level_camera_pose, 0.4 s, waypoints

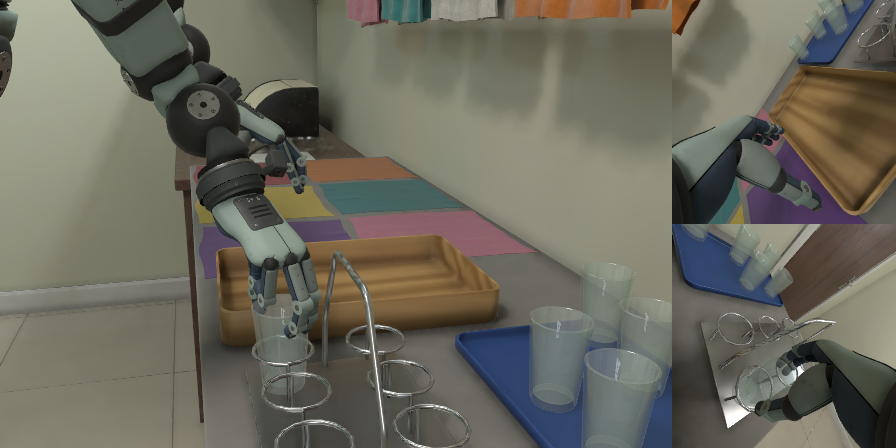R -53 260 552, 1 100 0, 66 -1 -75, 47, tips 13 5 105, 20 65 105, 5 64 105, -8 36 46. L -100 205 840, 0 100 0, -100 0 -6, 81, tips 13 10 103, 18 -89 104, 3 -89 105, -11 -90 102. Base. Camera 342, 0 29 96, 100 0 0
R487565388501600500566499425047t500500500i500500500m500500500r500500500 L475551460500600500400500494081t500500500i500500500m500500500r500500500 B500500500

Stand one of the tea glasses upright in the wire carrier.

R487565388501600500566499425051t500497500i500502500m500502500
